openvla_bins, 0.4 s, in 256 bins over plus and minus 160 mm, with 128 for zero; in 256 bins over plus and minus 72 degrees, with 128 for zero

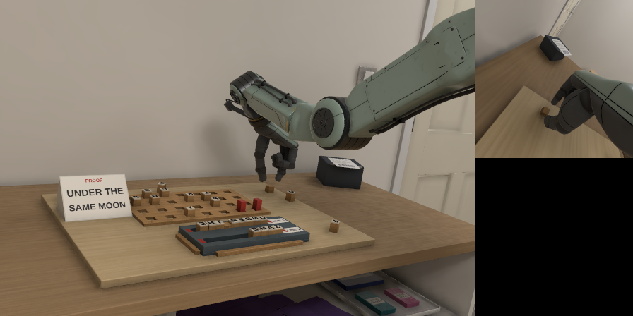R 92 47 1370, -12 97 21, 86 -1 51, 17, tips 20 31 148, 20 81 150, 8 53 90, -13 48 79. Camera 398, 12 -97 -22

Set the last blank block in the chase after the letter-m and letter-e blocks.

128 130 131 128 130 128 36 128 128 128 128 128 128 128 128 128 128 128 128
